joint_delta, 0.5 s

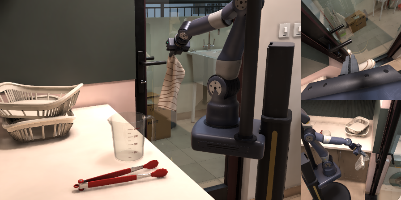R joints 26 -11 117 -39 29 -122, 377 -219 251, 52 -60 -61, -80 -59 -11, 4. Torso joints 521. Camera -166 1475 520, 35 -89 -28, -93 -36 -1

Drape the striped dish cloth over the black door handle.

R681612437616381342501
